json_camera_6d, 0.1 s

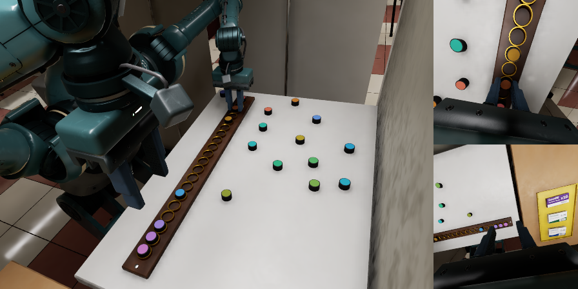R -85 45 361, 12 76 63, -40 62 -67, 44. L 58 -118 920, 12 77 63, -91 -17 38, 22. Base. Camera 532, -12 -76 -63
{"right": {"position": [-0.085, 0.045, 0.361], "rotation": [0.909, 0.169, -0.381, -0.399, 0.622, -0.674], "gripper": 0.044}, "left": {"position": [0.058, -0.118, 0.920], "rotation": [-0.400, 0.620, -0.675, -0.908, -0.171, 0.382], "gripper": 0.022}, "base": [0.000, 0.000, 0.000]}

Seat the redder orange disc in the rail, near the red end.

{"right": {"position": [-0.085, 0.045, 0.361], "rotation": [0.909, 0.169, -0.381, -0.399, 0.622, -0.674], "gripper": 0.044}, "left": {"position": [0.058, -0.119, 0.920], "rotation": [-0.401, 0.620, -0.675, -0.908, -0.171, 0.382], "gripper": 0.032}, "base": [0.000, 0.000, 0.000]}
